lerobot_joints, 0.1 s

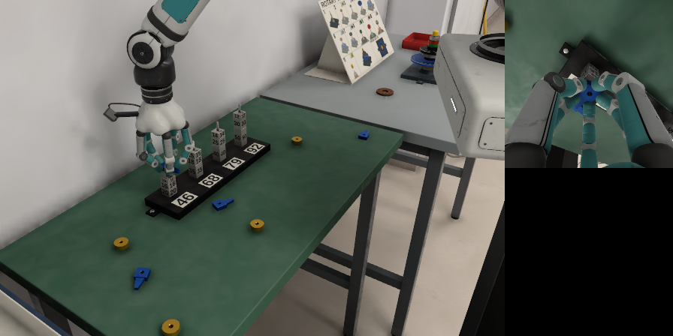R joints 1 59 81 -1 41 128, 668 -25 99, 1 0 -100, -61 -79 0, 21, tips 0 -18 146, 18 -6 146, 10 15 146, -11 16 146, -19 -7 146. Torso joints 870. Base. Camera 295 741 599, 20 -83 -53, -97 -22 -2
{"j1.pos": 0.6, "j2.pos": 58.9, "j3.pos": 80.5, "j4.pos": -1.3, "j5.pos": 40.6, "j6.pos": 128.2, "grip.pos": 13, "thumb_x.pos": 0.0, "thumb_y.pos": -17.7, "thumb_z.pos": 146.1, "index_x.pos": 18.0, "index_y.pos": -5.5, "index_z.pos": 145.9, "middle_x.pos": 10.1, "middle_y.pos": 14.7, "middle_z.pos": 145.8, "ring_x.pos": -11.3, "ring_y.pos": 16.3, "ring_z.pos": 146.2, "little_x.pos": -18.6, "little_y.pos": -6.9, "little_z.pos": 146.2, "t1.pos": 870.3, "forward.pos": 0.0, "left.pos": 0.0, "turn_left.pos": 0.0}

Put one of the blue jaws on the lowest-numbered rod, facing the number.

{"j1.pos": 0.6, "j2.pos": 59.3, "j3.pos": 80.4, "j4.pos": -1.3, "j5.pos": 40.3, "j6.pos": 128.2, "grip.pos": 4, "thumb_x.pos": 0.0, "thumb_y.pos": -1.3, "thumb_z.pos": 136.4, "index_x.pos": -4.6, "index_y.pos": 1.0, "index_z.pos": 131.5, "middle_x.pos": -1.0, "middle_y.pos": -4.2, "middle_z.pos": 132.8, "ring_x.pos": 1.5, "ring_y.pos": -3.8, "ring_z.pos": 132.2, "little_x.pos": 3.4, "little_y.pos": 1.3, "little_z.pos": 133.0, "t1.pos": 870.3, "forward.pos": 0.0, "left.pos": -0.1, "turn_left.pos": 0.0}
